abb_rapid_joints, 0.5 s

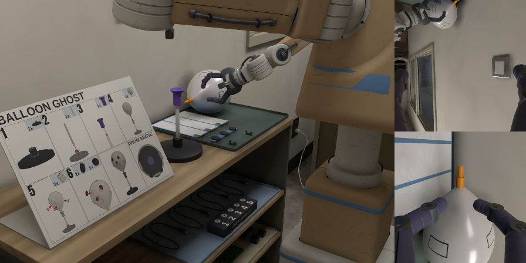R joints 70 36 -109 88 4 -52 103, 601 -254 129, 87 -3 -50, 50 0 87, 32, tips 0 -24 146, 0 24 147. L joints 102 62 -85 127 -36 -2 16, 446 131 430, 52 -74 -42, 82 57 0, 126, tips 0 75 146, 0 -74 147. Torso joints 536. Base. Camera -241 1013 560, 53 -77 -36, -82 -57 0
T_ROB_R: MoveAbsJ [70.1,36.0,-109.5,87.7,3.6,-52.1,102.6], vmax, fine, tool0;
T_ROB_R: g_MoveTo 31.7;
T_ROB_R: Set_thumb [0.0,-24.3,146.2];
T_ROB_R: Set_index [0.0,24.0,146.5];
T_ROB_L: MoveAbsJ [102.2,62.2,-84.6,126.6,-35.6,-1.9,15.8], vmax, fine, tool0;
T_ROB_L: g_MoveTo 126.1;
T_ROB_L: Set_thumb [0.0,74.5,146.0];
T_ROB_L: Set_index [0.0,-74.0,146.6];
Set_torso [536.0];
Set_base [0.0,0.0,0.0];

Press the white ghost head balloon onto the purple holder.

T_ROB_R: MoveAbsJ [68.9,32.9,-108.5,80.8,2.6,-49.4,102.4], vmax, fine, tool0;
T_ROB_R: g_MoveTo 31.9;
T_ROB_R: Set_thumb [0.0,-24.5,146.5];
T_ROB_R: Set_index [0.0,24.3,146.6];
T_ROB_L: MoveAbsJ [102.2,62.2,-84.6,126.7,-35.6,-1.9,15.8], vmax, fine, tool0;
Set_base [0.1,0.0,0.0];
